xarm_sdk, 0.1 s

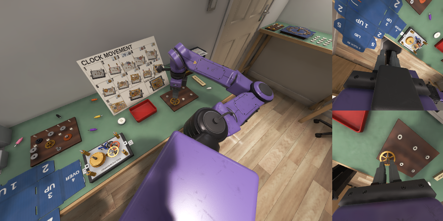R 262 -450 96, 0 0 -100, 32 -95 0, 14. L 406 156 316, 0 1 -100, 0 -100 -1, 18. Base. Head -59 54. Camera 88 -63 529, 30 -50 -81, -86 -52 0
right.set_servo_cartesian([261.9, -450.3, 96.3, 179.9, 0.0, 18.6])
right.set_gripper_position(127)
left.set_servo_cartesian([405.6, 155.9, 316.4, -179.7, 0.0, -0.1])
left.set_gripper_position(164)
base.move(0.0, 0.0, 0.0)
head.move(-58.9, 53.9)

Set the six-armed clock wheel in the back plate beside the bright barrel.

right.set_servo_cartesian([261.7, -450.0, 82.5, 179.9, 0.0, 18.6])
left.set_servo_cartesian([405.7, 155.9, 316.3, -179.7, 0.0, -0.1])
head.move(-58.8, 53.9)
